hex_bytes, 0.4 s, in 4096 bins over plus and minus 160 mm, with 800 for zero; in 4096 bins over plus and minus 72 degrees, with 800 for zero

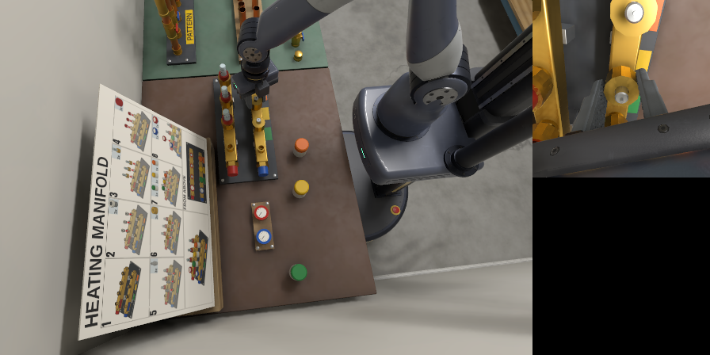R -8 716 469, 0 100 -1, 86 0 51, 34. Base. Camera 801, 3 95 31, 100 -3 0

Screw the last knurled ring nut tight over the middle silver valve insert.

8018008018077FDD25C4E800800800
